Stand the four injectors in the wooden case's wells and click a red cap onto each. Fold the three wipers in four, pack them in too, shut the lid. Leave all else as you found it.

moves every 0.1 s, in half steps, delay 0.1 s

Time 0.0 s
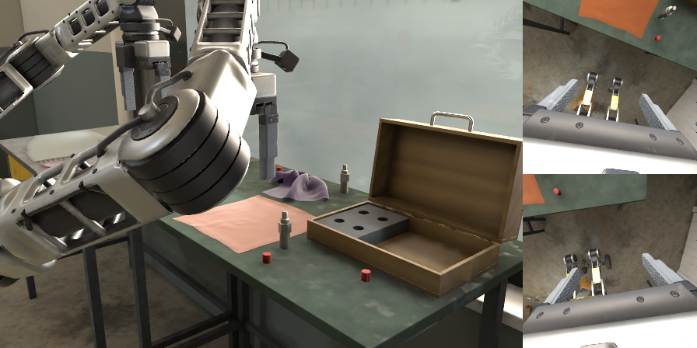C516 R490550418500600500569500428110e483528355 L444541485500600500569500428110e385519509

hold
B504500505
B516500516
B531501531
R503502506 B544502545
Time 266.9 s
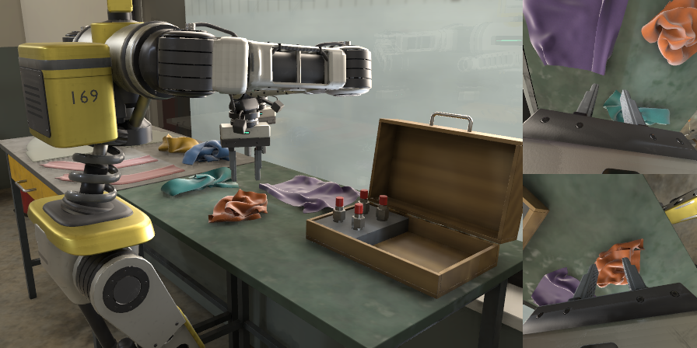C516 R488590533500600500400500491041e537522481 L494589595500600500417500444040e424520604

R482506499500526500500e493508510
R480508498500526500500
R481510496500526500500
R481508496500526500500
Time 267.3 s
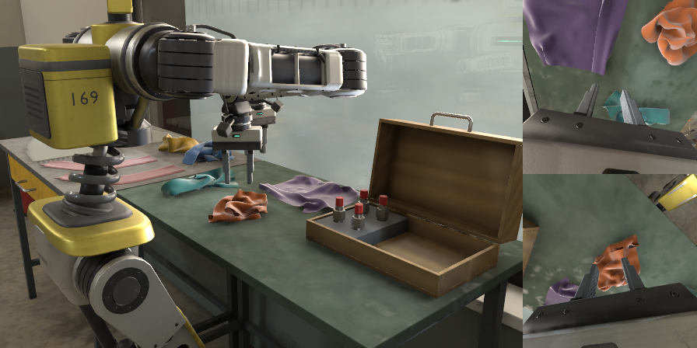C516 R484591532500600500401500511041e535524484 L494589595500600500417500444040e424520604

R480508498500526500505
R480510498500526500500
R483510498500526500500
R481508496500526500503
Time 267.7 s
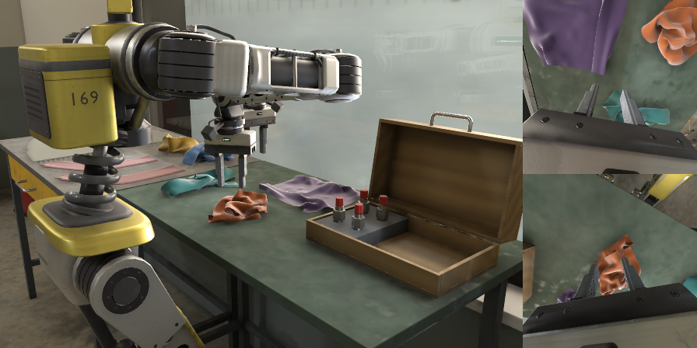C516 R479593532500600500405500531041e533526486 L494589595500600500417500444040e424520604

R480508498500526500500
R480508498500524500500
R482508499500526500500
R480508498500526500500
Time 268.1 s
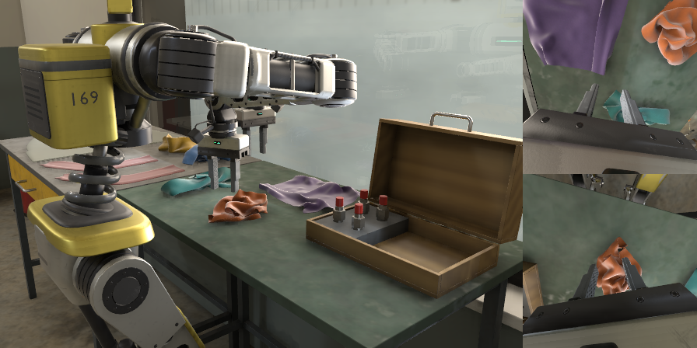C516 R475595531500600500413500549044e531529488 L494589595500600500417500444040e424520604

R481508496500526500500
R483508498500526500504
R482510499500526500500
R480510498500524500500
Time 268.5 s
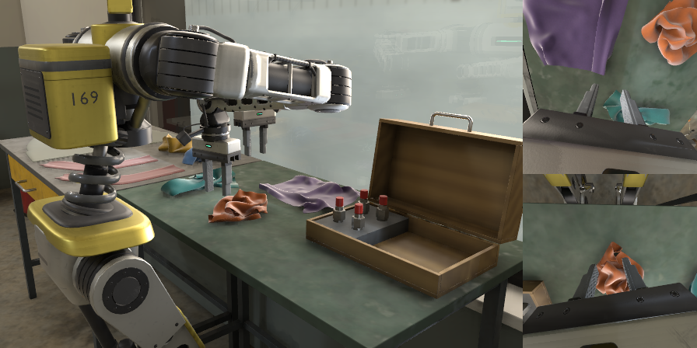C516 R471597531500600500424500565048e529532490 L494589595500600500417500444040e424520604

R481516496500522500500
R481524496500520500500
R483536498500512500500
R487540499
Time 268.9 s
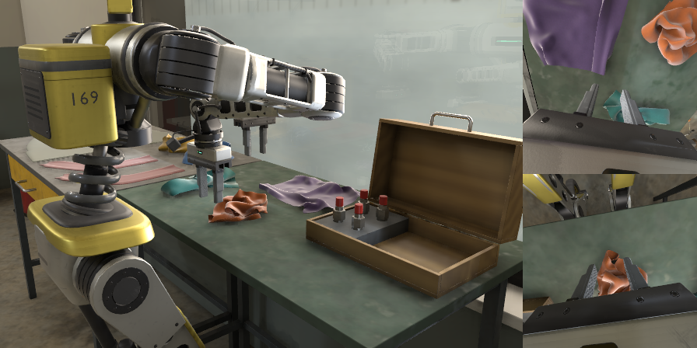C516 R467602530500600500434501575048e527536492 L494589595500600500417500444040e424520604

R491536497500500500503
R494526497
R496514499501500501495
hold
